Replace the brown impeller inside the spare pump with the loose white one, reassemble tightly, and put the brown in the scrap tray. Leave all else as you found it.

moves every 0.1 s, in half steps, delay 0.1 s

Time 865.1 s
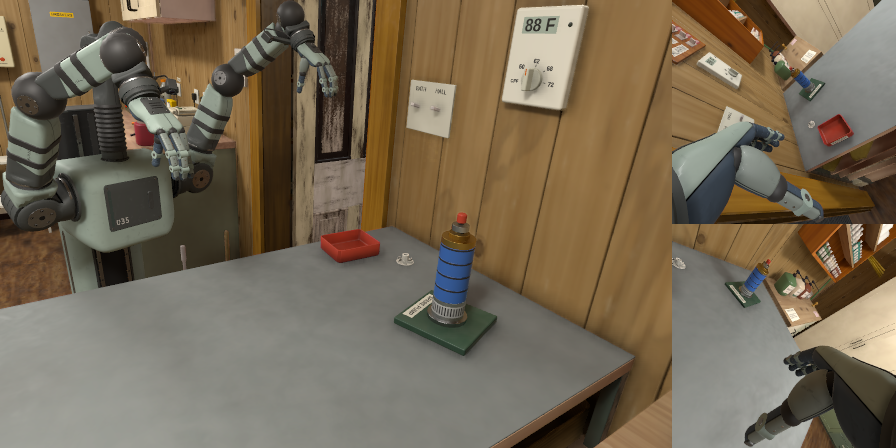C522 R430552436500600500576500435081t513490603i518589604m503590605r489590602e353528475 L487529544499600500423499564081t513510603i518411604m503411605r489410602e422525584

Re478464468 Le487456479
Re481466469 L496502500e482452468
Re483466470 Le478450457
Re485466469 Le475450450
Re488468470 Le476452447
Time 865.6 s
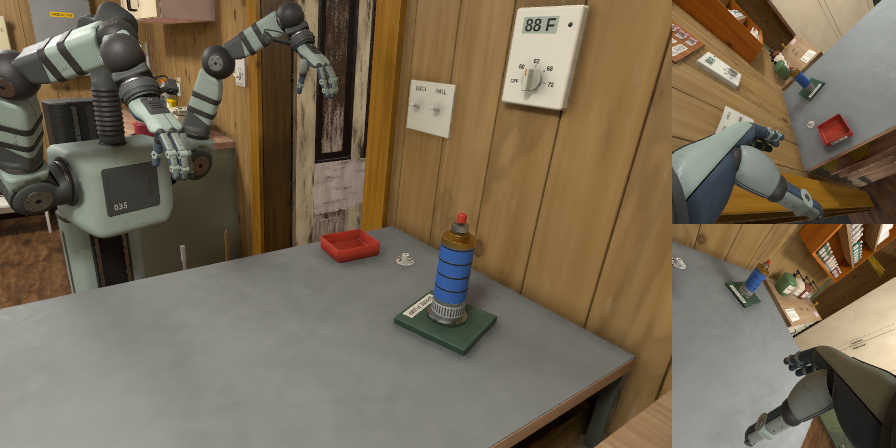C522 R430552436500600500576500435081t513490603i518589604m503590605r489590602e348518467 L487529544499600500423499564081t513510603i518411604m503411605r489410602e416512575

Re489468474 Le475454450
Re492468475 L497498499e479458455
Re492470475 Le483460459
R498498501e494470476 Le488464462
Re495470478 Le489464463
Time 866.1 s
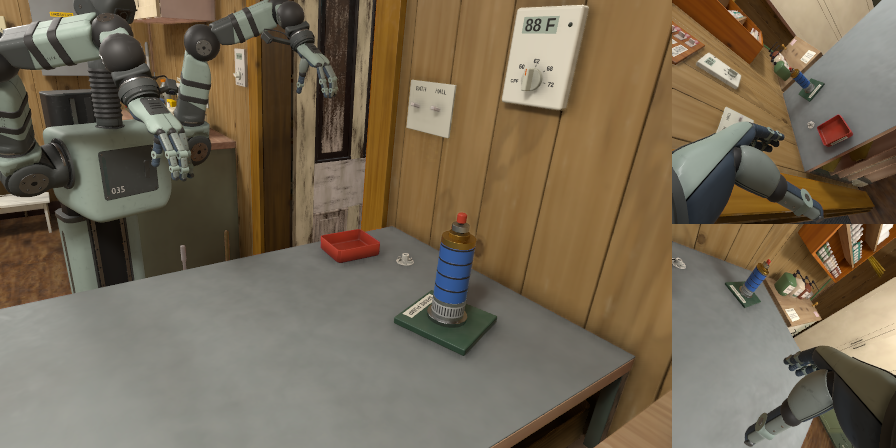C522 R430552436500600500576500435081t513490603i518589604m503590605r489590602e345510460 L487529544499600500423499564081t513510603i518411604m503411605r489410602e410501563

Re496470480 Le492464466
Re498470479 Le495466467
Re499470481 Le498468470
Re501470482 L498498501e500468474
Re500472480 Le501468476
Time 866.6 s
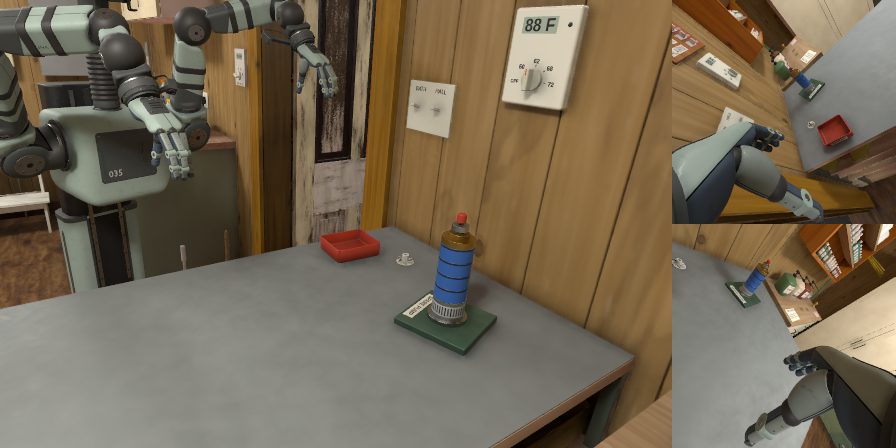C522 R430552436500600500576500435081t513490603i518589604m503590605r489590602e344502456 L487529544499600500423499564081t513510603i518411604m503411605r489410602e408492555

Re501472482 L498498501500500500500e503468475
R496498502e501472482 Le503468477
Re504472483 Le504468479
Re505472485 Le506468478
Re506472484 Le506470478
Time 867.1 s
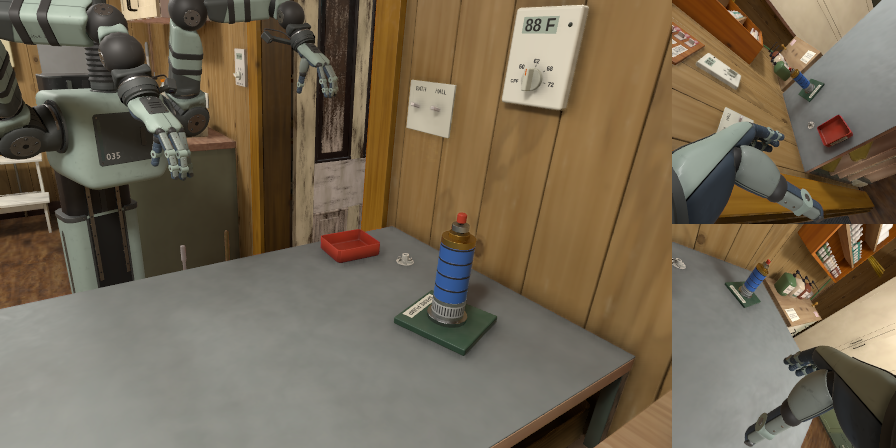C522 R430552436500600500576500435081t513490603i518589604m503590605r489590602e344494451 L487529544499600500423499564081t513510603i518411604m503411605r489410602e408483549

Re505476487 Le508472482
Re506480489 Le507476486
Re505484491 Le506480489
Re505486491 L498498501e507484491
Re506488493 Le508486492
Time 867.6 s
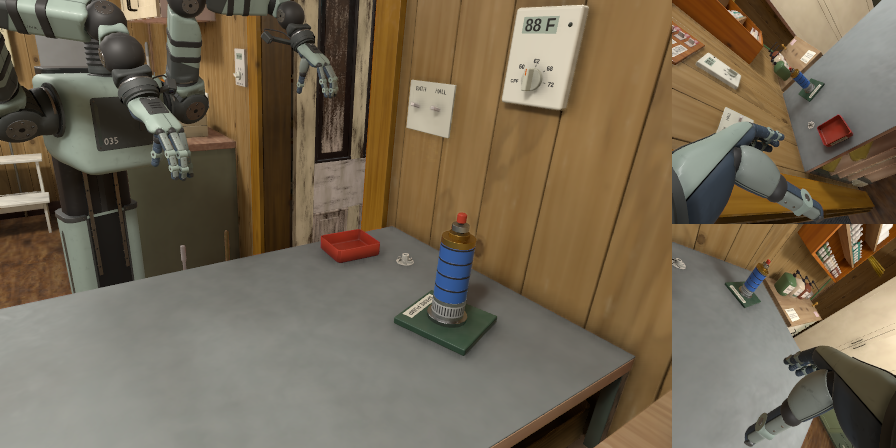C522 R430552436500600500576500435081t513490603i518589604m503590605r489590602e345488449 L487529544499600500423499564081t513510603i518411604m503411605r489410602e409476545

Re504490494 Le506488493
R499496503e505490496 Le507490495
Re503492497
hold
hold
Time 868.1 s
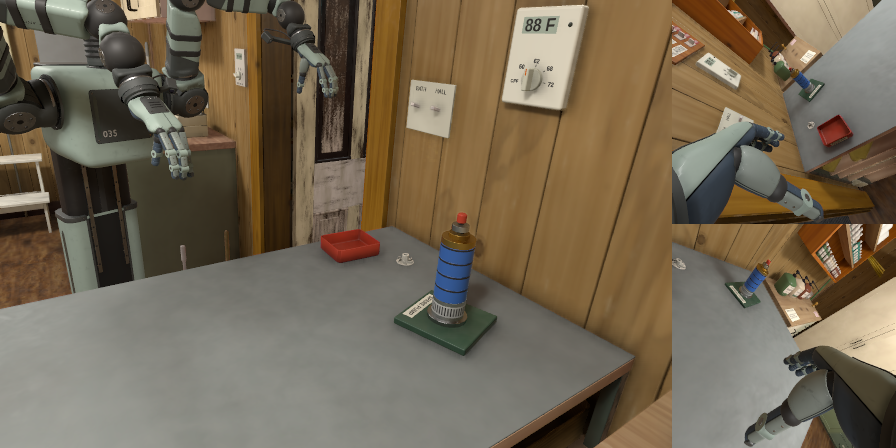C522 R430552436500600500576500435081t513490603i518589604m503590605r489590602e346486448 L487529544499600500423499564081t513510603i518411604m503411605r489410602e409474544

hold
hold
R498496501e503496497 L499494503e506494500
R496486502e503486497 L499484503e506484500
R496470502e502470499 L496470502e504470498
R498456501e501460502 L496458502e503460501
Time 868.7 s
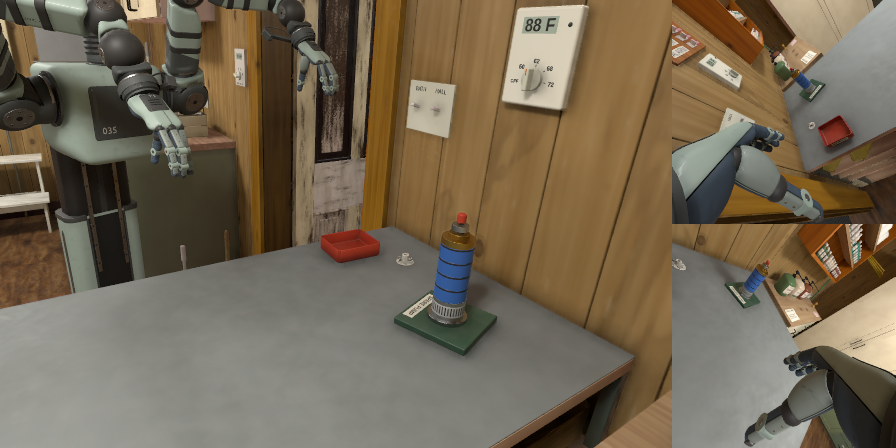C522 R430548436500600500576500435081t513490603i518589604m503590605r489590602e346483447 L487525544499600500423499564081t513510603i518411604m503411605r489410602e410470544

R499448503e501456502 L496450502e503456501
R497452503e502458499 L498452501e504458500
R498462501e503462497 L498462501e506460498
R498480501e503478497 L498480501e506476498
Re504494498
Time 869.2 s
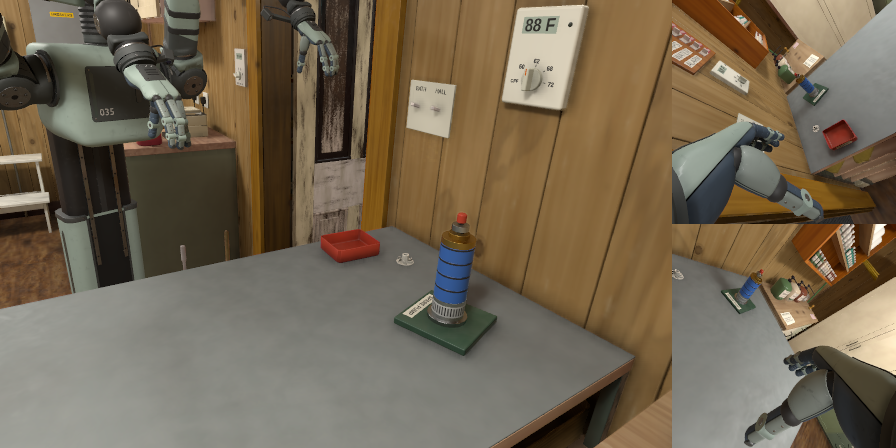C522 R430539436500600500576500435081t513490603i518589604m503590605r489590602e346472447 L487516544499600500423499564081t513510603i518411604m503411605r489410602e410460544

R498500501
hold
hold
R494510490502506490500 L487508490495500504500e498496505
R491526478506512482500 L477520475489500509500e490492513
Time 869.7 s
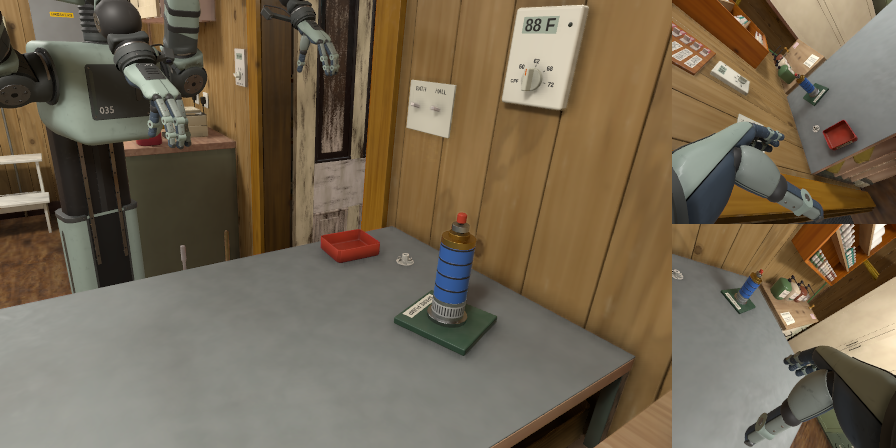C522 R430541435504600501574498433081t513490603i518589604m503590605r489590602e345473446 L485518542497600498423499564081t513510603i518411604m503411605r489410602e409460544

R487538464510518476500 L462536455480498515500e486488519
R487542458510520472500 L451548440473498518500e491492510
R484548457511520469500 L446556432470498521500
R485548459511520469500 L445558430468498522500e507502501
R488546460512522471500 L445560430468496522500e512500508
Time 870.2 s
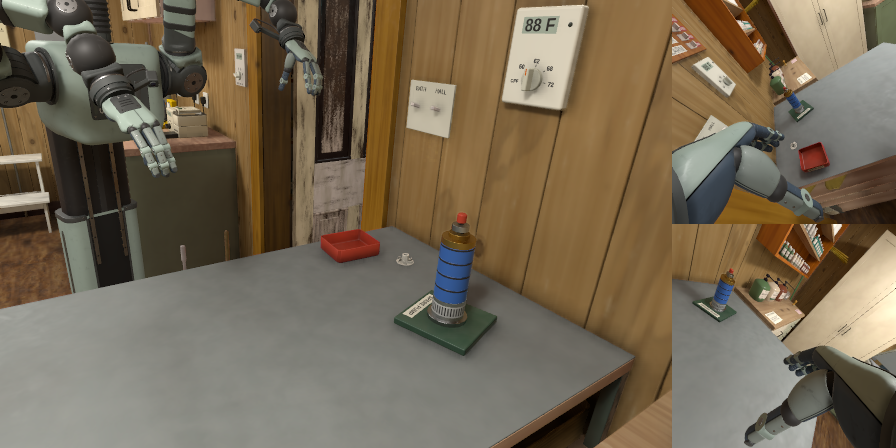C522 R428551425528596507561488422081t513490603i518589604m503590605r489590602e336484435 L474530526482595476422501563081t513510603i518411604m503411605r489410602e407458546

R488546462512522471500 L444560432468496522500e522504502
R488546462509522470500 L444560432469498524500e534512494
R488548460509520470500 L444562432467498525500e549514503
R489548459511520469500 L443562431466498523500e559520501
R490548461511520469500 L443562431468496522500e568532487
